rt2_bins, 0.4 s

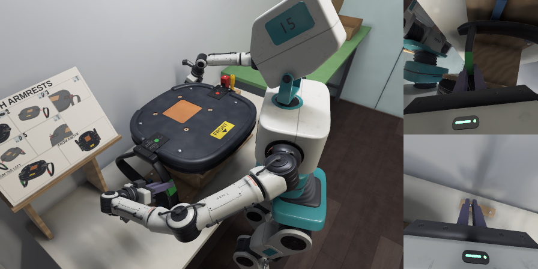R 633 -488 138, 41 -5 -91, -19 -98 -3, 10. L 459 188 171, -43 -80 -42, 89 -30 -33, 16. Base. Camera 86 816 1057, 25 -71 -66, -95 -31 -3

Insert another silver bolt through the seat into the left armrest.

0 148 174 186 134 118 165 255 128 128 128 128 128 128 255 128 128 128
